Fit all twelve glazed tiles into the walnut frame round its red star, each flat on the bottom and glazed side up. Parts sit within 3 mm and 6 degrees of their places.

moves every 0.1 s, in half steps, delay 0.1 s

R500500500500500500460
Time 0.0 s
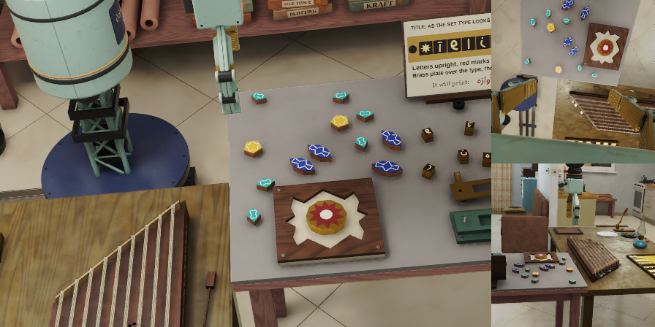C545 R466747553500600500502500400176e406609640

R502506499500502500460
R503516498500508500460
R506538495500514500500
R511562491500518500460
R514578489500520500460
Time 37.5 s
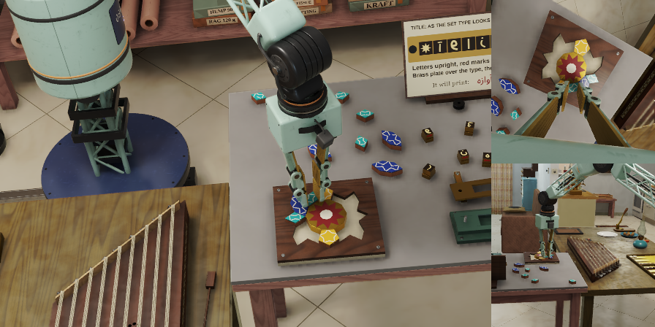C545 R499803529500600500406500467027e436660611

hold
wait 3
R500488500
R500476503500500500506
R506470513500496500500
R514474527500492500500
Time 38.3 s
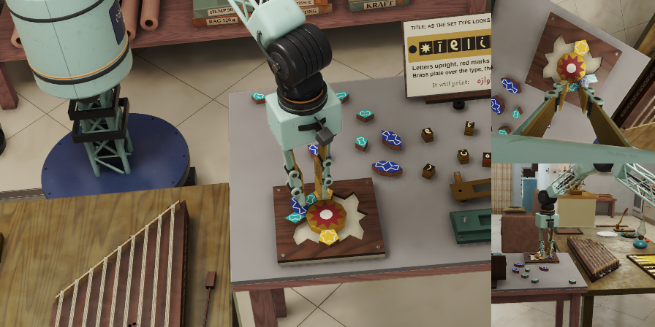C545 R499800529500600500406500467033e435659611

R532482553500486500500
R544484578500482500500
R555490594500478503500
R554496597500478503500
R556498599501480502500
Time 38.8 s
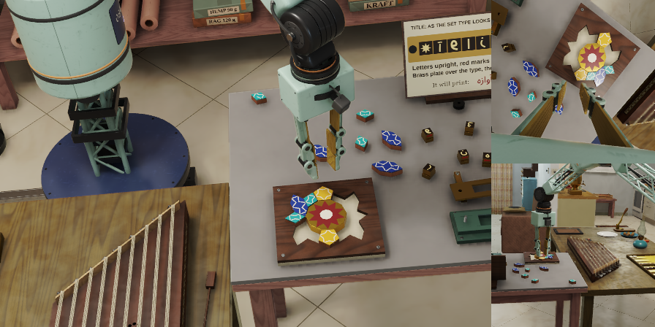C545 R507796545500600499411500454037e440650621

R554500600503480500500
R554500597503480500500
R554504597503480500500
R553514599503480500500
R554522597503478500500
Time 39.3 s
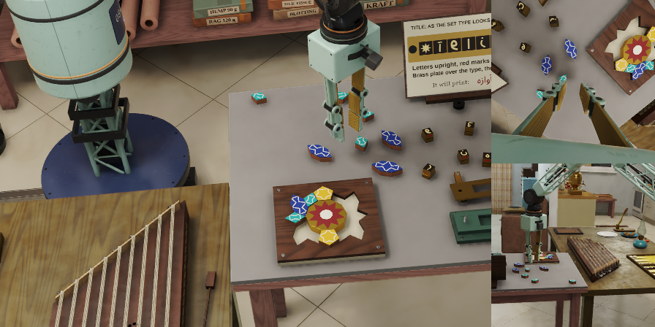C545 R522796570500600499421499439037e449644636

R549526587502480499500
R540526573503482498500
R525522547503486498500
R514516524503492500500
R505510506503496500500
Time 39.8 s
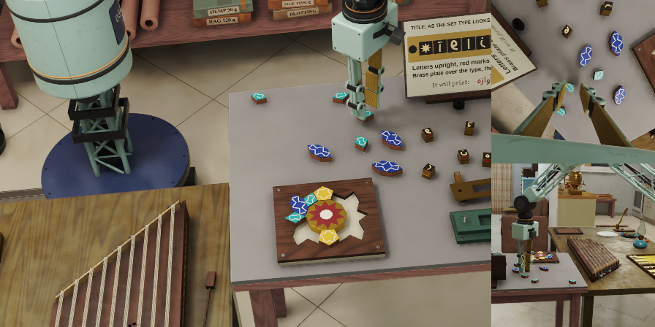C545 R533802591500600499433499426037e458644647

hold
hold
hold
R500508500
R500516500500498500500
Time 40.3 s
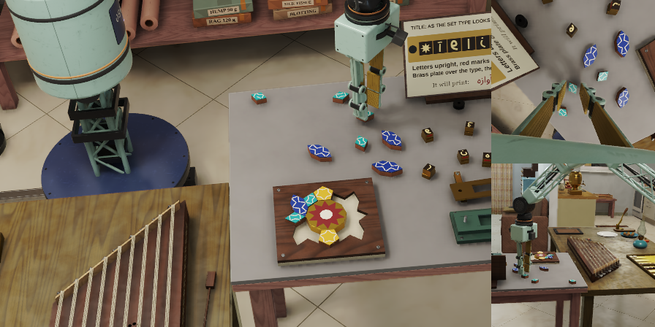C545 R534803592500600500434500425037e459645646

R500520500
R500516500
R500510500
hold
R500502500
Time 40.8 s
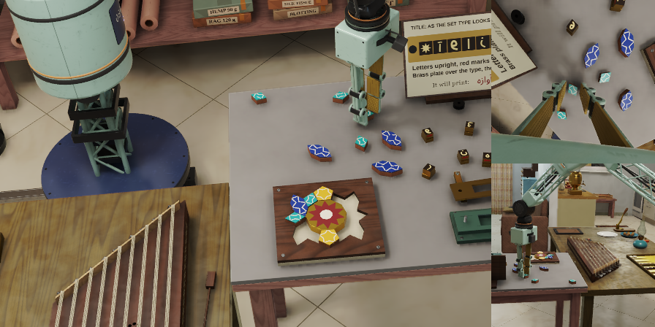C545 R533807592499600500435500424037e460648646

R500500500499500498481
hold
hold
hold
hold
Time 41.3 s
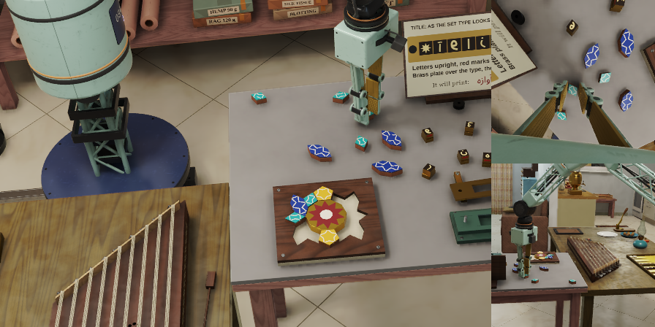C545 R534807592500600499435500424023e460647646

hold
R500500500501500502494
hold
hold
R500480500
R502458499
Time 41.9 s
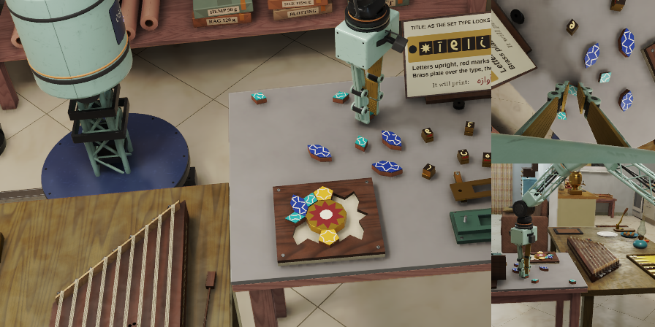C545 R533807592499600500435500424022e460648645

R498446491
R495456478
R492468448503498500500
R489474422502496499500
R485488404502496499500
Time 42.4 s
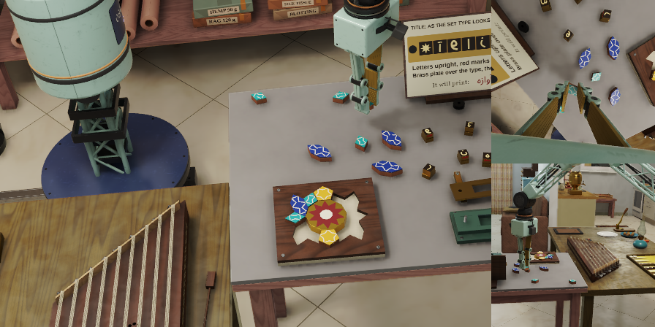C545 R533796587500600500435499424022e456643645

R484496400499496498500
R485500397497496500500
R483500398497496500500
R483502398
R485504397497496500500
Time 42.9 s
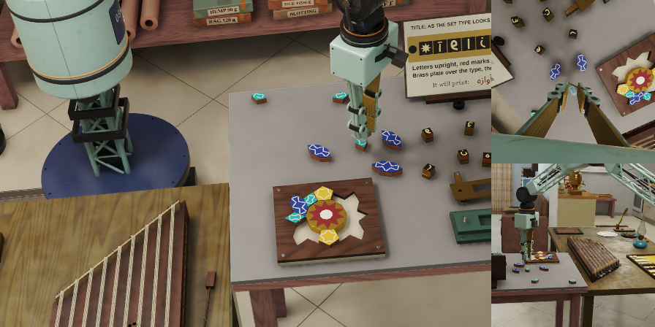C545 R529794561500600501438501421022e452654630

R485504397
R485506397496496498500
R485510397496496498500
R484516400
R487522410497498500500
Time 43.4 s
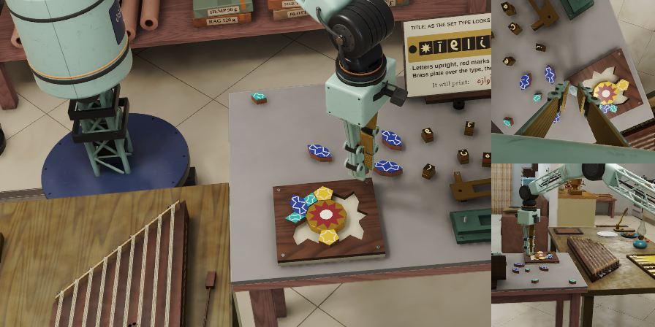C545 R525795535500600501441501419022e449671615

R489522425497496500500
R493520449
R497516474
R501506492
hold
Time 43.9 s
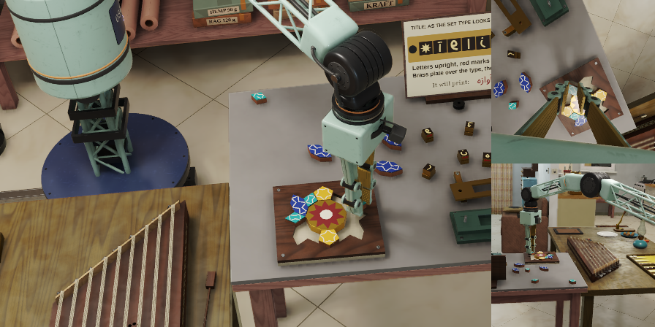C545 R522800518500600501443501418022e448690606

hold
hold
R500504500
R502508499
R502512499
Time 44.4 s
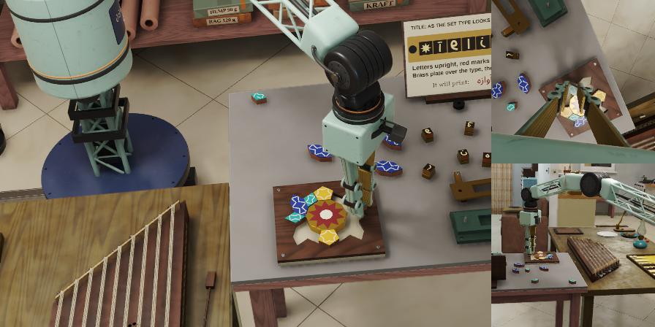C545 R522800518500600500443500418022e448690606

R501512502
R501512502
R500512500
R500512500
R500512500
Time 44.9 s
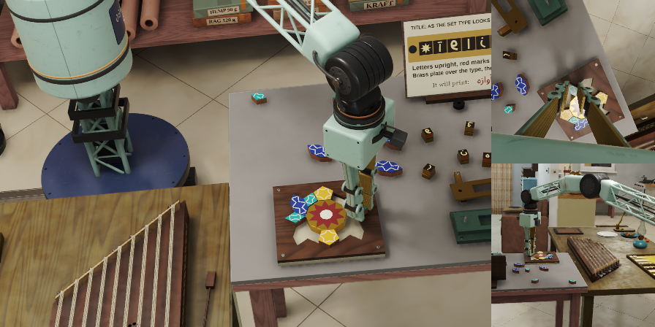C545 R522803518500600500443500418022e449692606

R500510500
R500508500
hold
hold
R500502500500500500510
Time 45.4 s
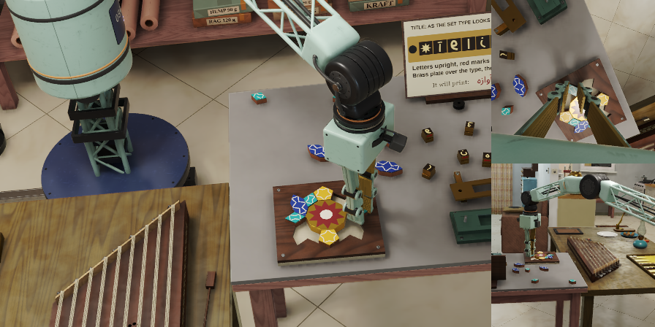C545 R522805518500600500443500418022e449692605

R500502500500500500506
hold
hold
hold
R500498500
hold
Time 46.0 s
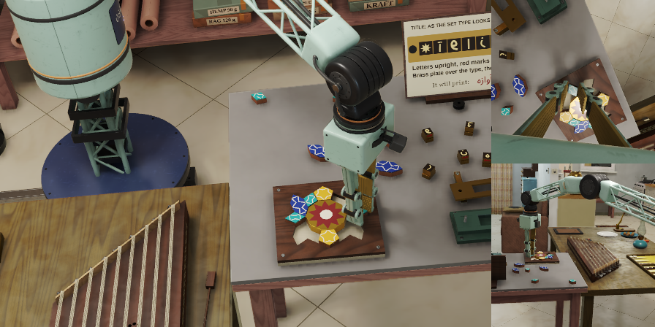C545 R522805518500600500443500418028e449693605

hold
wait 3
R500484500
R501470502500498500515
R506462511500494500500
R516468526500492500500
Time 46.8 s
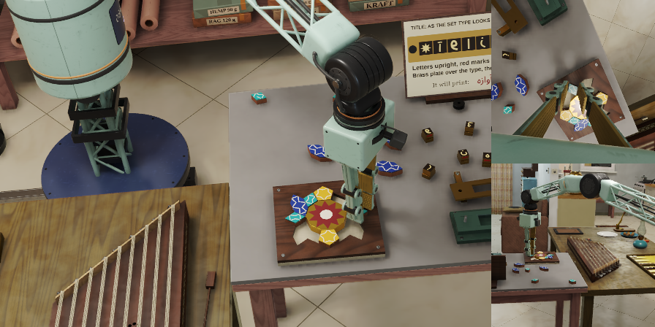C545 R522802518500600500443500418030e449691606

R534474555500486500500
R549478581500482500500
R558496595500480500500
R559510596500478500500
R554522587500478500500
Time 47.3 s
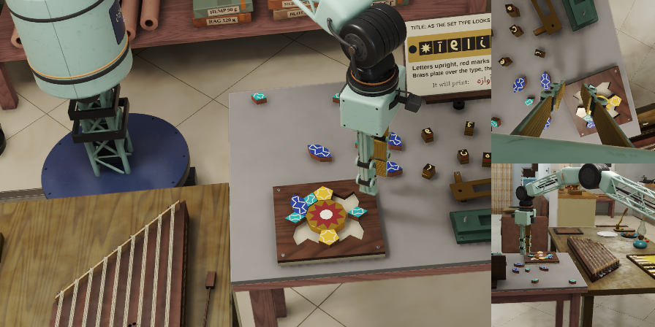C545 R532796533500600500454500411043e453678615

R544528575501482502500
R529526549503486500500
R514520524502492499500
R505510506502496499500
hold
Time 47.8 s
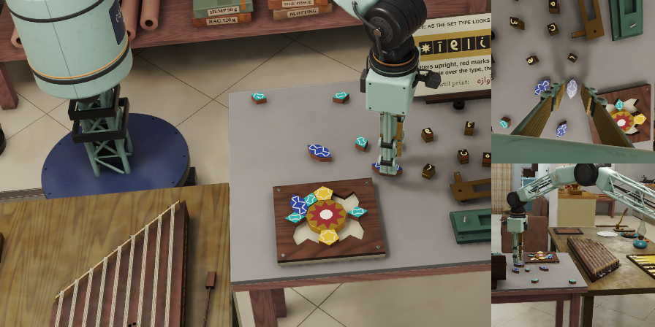C545 R541803550500600499468499405043e460675624

hold
R500500500
hold
R500508500
R500516500
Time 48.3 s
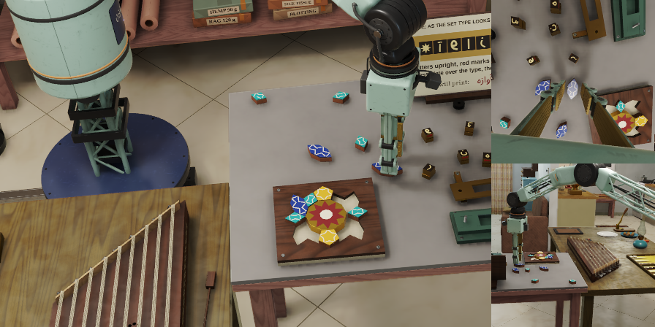C545 R542803550500600500468500405043e460676624

R500520500
R500518500
R500510500
R500506500
R500502500
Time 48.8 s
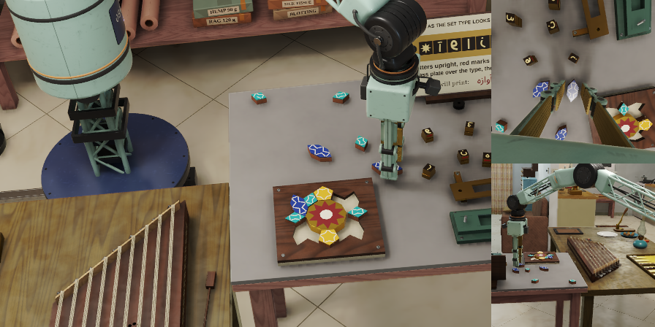C545 R542807550500600500468500405043e461678623

R500502500500500500481
hold
hold
hold
R500500500500500500493
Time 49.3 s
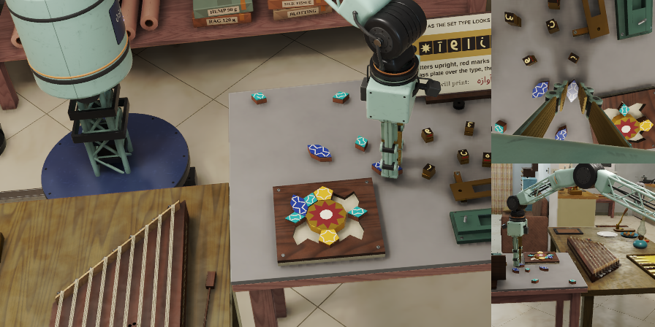C545 R542807550500600500468500405028e461678623

hold
hold
hold
R500478500
R500456500500502500500
R496446495500506500500
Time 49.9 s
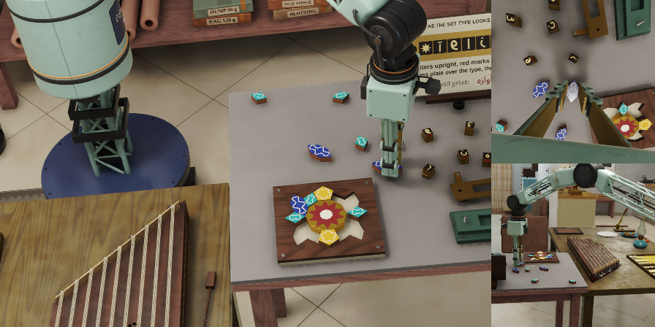C545 R542805550500600500468500405028e461677624

R492456486500514500500
R481466467501524502500
R472472448502532499500
R466488438502536499500
R463496435500538500500
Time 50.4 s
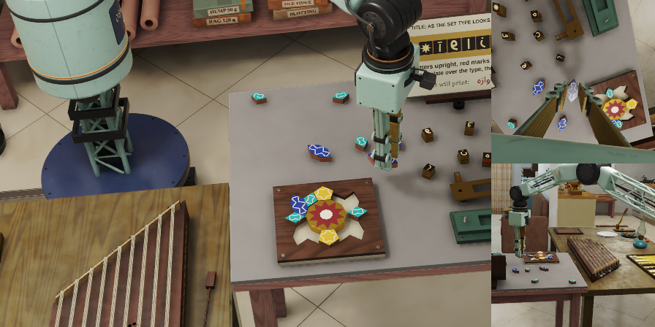C545 R537795542500600500450500413028e457674622

R465500433498538501500
R464502432498538501500
R465502433500536500500
R465504433500536500500
R465510433498536501500
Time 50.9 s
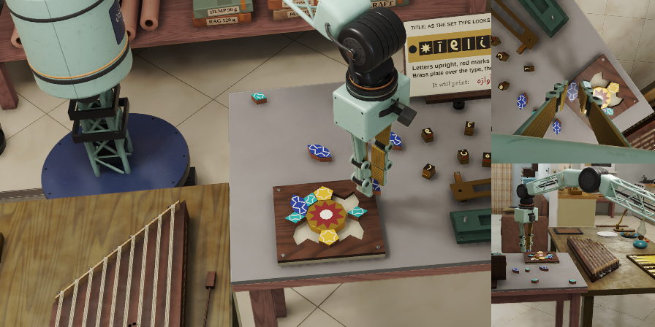C545 R528794525500600501424501435028e452684611

R465516436497538500500
R470520442497536500500
R474522452497534500500
R483518465498524501500
R492512483500514500500
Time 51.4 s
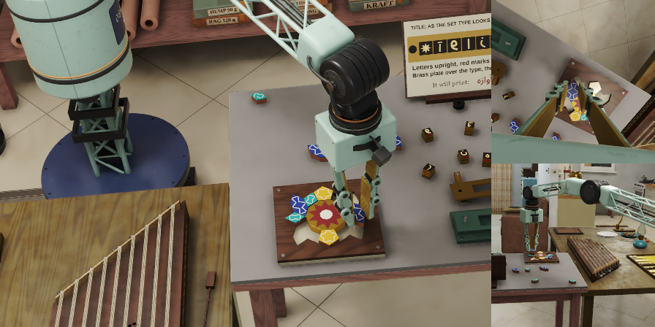C545 R520799510500600501407500463028e447699602

R498504494
R499502498498502501500
R500500500
hold
hold
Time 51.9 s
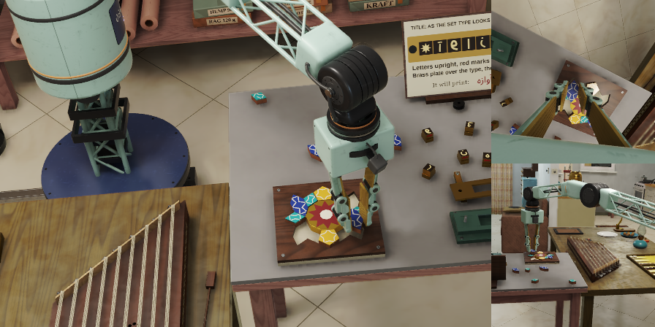C545 R519800508500600500406500467028e447703600

R500504500
R500510500
R500514500
R500512500
R502510499
R502510499
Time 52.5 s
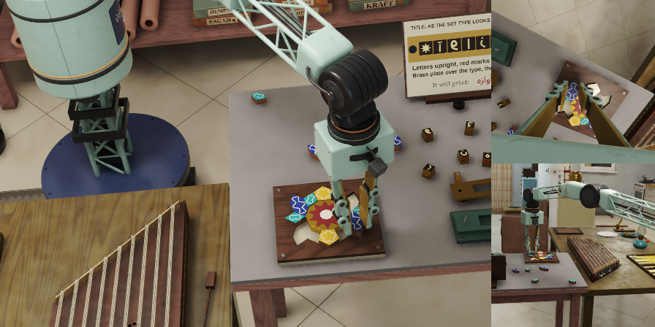C545 R519802508500600500406500467028e447704600

R500512500
R500512500
R500508500
R500504500
hold
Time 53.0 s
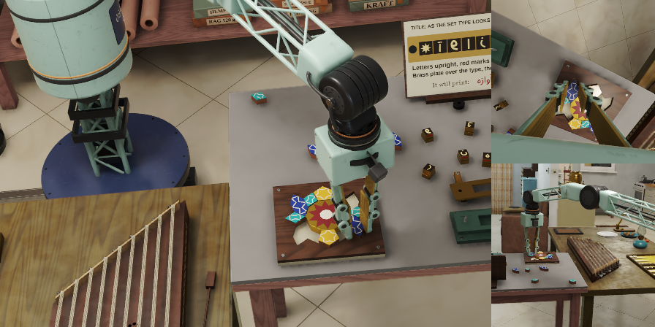C545 R519805508500600500406500467028e447706600

hold
R500500500500500500510
R500500500500500500506
hold
hold
hold
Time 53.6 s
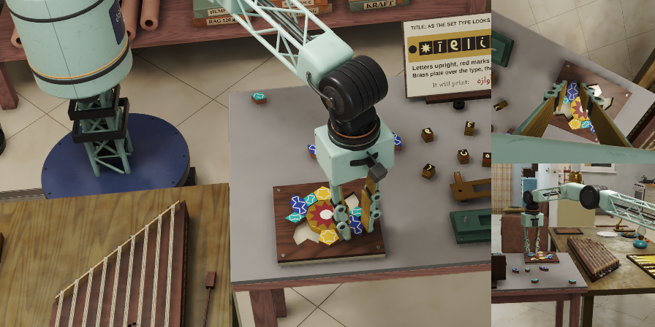C545 R519805508500600500406500467034e447706600

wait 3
R500484500
R501468502500500500509
R504460512500498500500
R510468528500496500500
R520476558500492500500
R530478583500490500500
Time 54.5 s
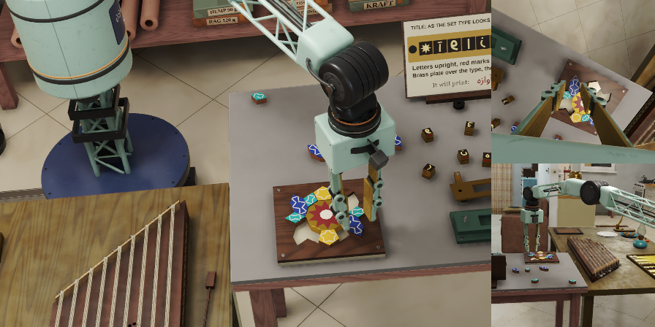C545 R520798511500600500406500466043e447698602

R534484598500490500500
R537492601500490500500
R537498604501488502500
R538498603501488502500
R537500601503490500500
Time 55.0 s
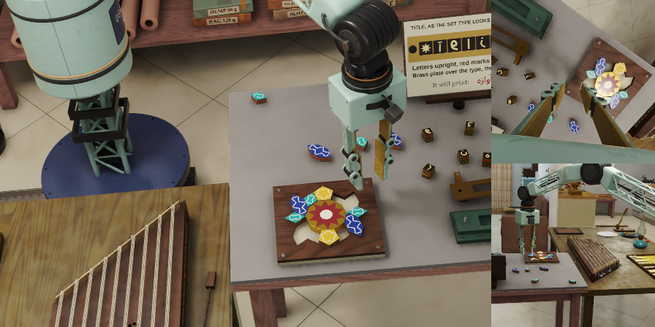C545 R529796535500600499410500457043e452673617

R537502601503490500500
R537512601503490500500
R537518601503490500500
R531526590503490500500
R527526576503490500500
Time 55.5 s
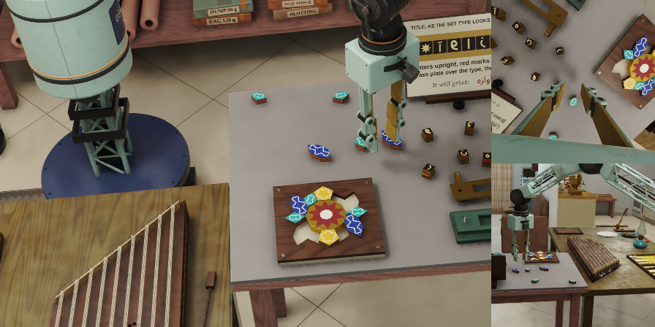C545 R539798562500600499414500449043e458661632

R517522548503492500500
R510516525
R503508508
R501504502502500499500
R500500500
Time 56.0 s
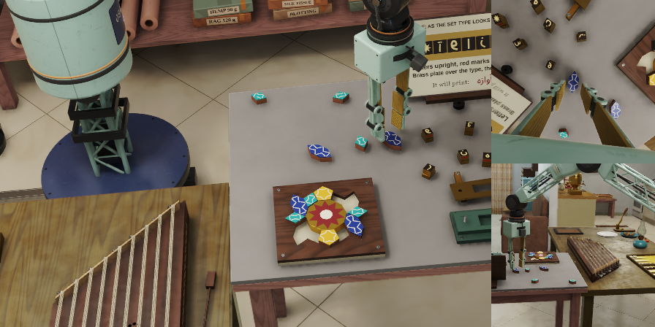C545 R543803574500600499417500444043e462660637

hold
hold
R500508500
R500516500
R500520500
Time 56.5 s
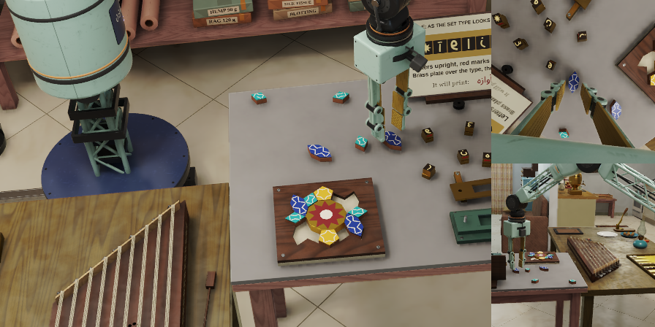C545 R543803574500600500417500444043e462660637

R500516500
R500510500
R500506500
hold
R500500500500500500481
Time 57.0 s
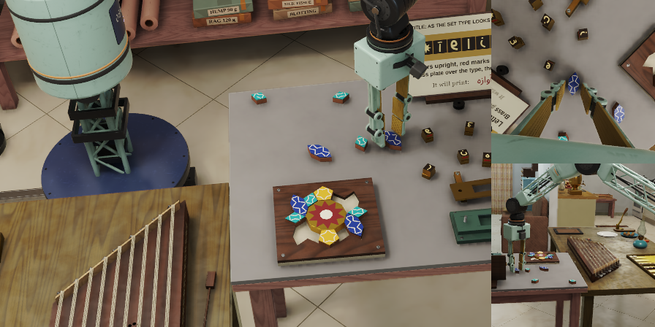C545 R543807574500600500417500444043e463662636

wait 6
R500500500500500500494
hold
hold
hold
hold
R500480500
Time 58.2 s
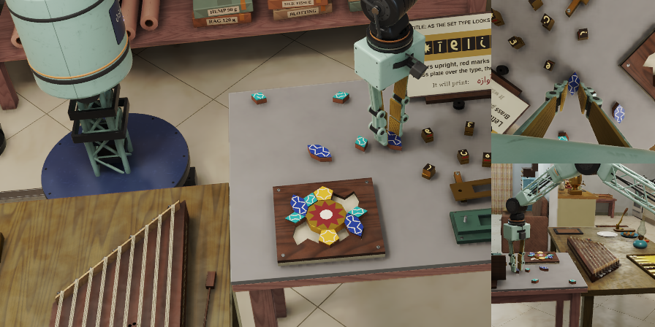C545 R543807574500600500417500444028e463662636

R499458498
R495448494500506500500
R492456483500514500500
R483468465501524502500
R470474447501530502500
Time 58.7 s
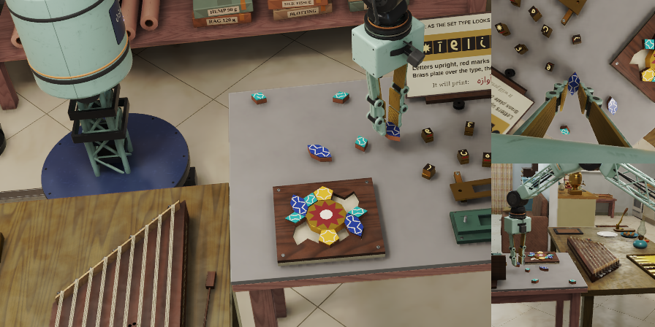C545 R542797571500600499414500450028e460657637

R465484433502534499500
R461494429500536500500
R463498427500536500500
R461502429498536501500
R461502429497536500500
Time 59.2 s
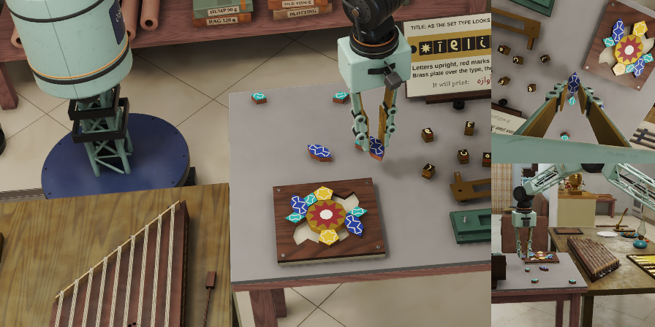C545 R532794554500600501402500480028e454660628

R461502429497536500500
R461510429497536500500
R462516430498536501500
R467518437498536501500
R473518447497534500500
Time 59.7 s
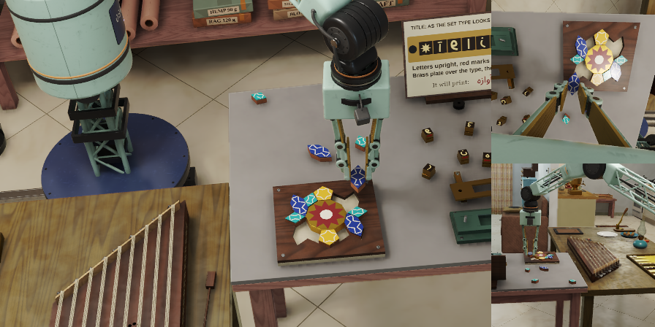C545 R522796535500600501401500513028e449668617

R483516465497524500500
R491510482497514500500
hold
hold
R500500500
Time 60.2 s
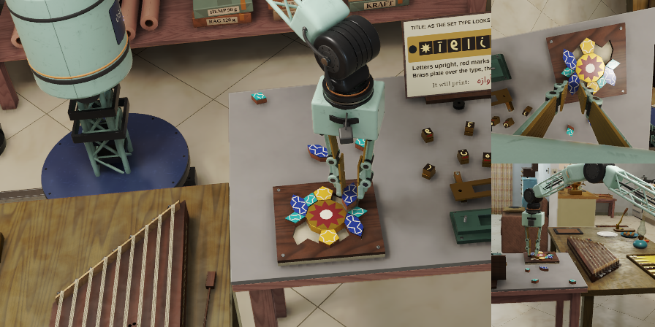C545 R519799529500600500404500529028e446673612

hold
hold
hold
R500502500
R501506502
R501510502500502500500
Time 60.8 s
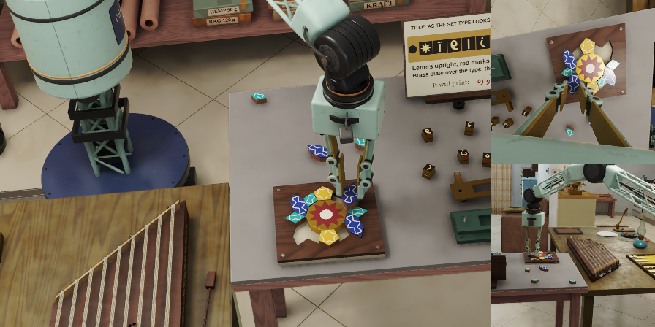C545 R519800529500600500404500528028e446673612

R500512500
R500512500
R498512501
R498512501
R500510500
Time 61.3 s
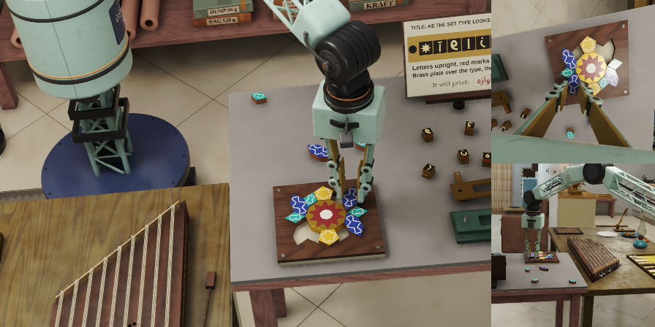C545 R519803529500600500404500529028e447674612

R502510499
hold
hold
hold
R500500500500500500510
R500500500500500500506
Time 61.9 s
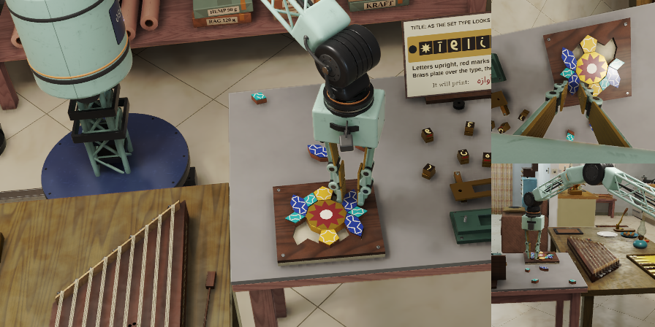C545 R519805529500600500404500529028e447675612

hold
hold
hold
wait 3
R500486500
R500470503500500500503
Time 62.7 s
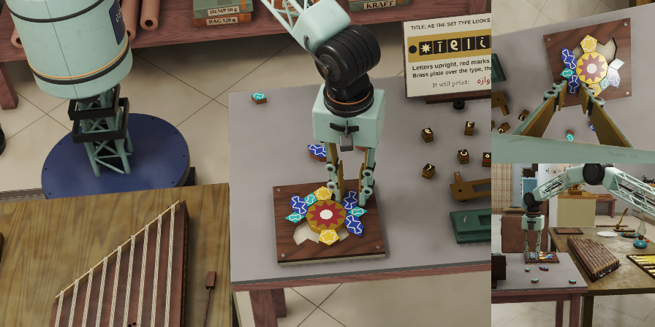C545 R519805529500600500404500529034e447675612

R500462513500502500500
R500468528500506500500
R502478560501512502500
R501480588501514502500
R502486606500516500500
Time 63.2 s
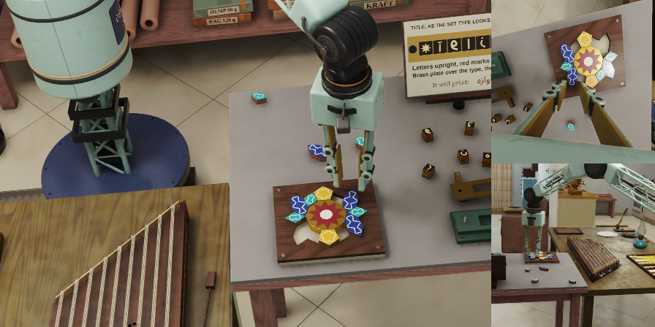C545 R519797535500600500406501534037e446665616

R500492610501516502500
R500496610503516500500
R503500610504516502500
R502500611504516502500
R503500610504514502500
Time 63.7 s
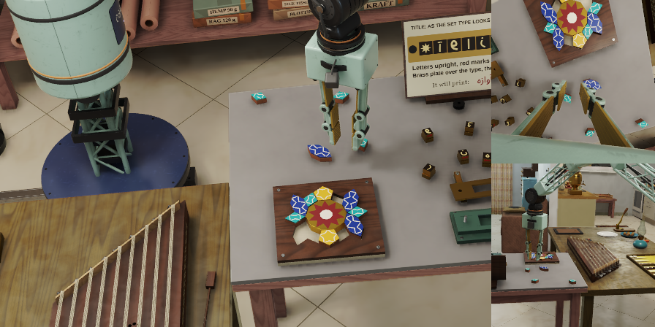C545 R519795563501600498412502547037e447645632

R502502608504514502500
R502504608504516502500
R505512609504516502500
R502520606504516502500
R502526596504516502500
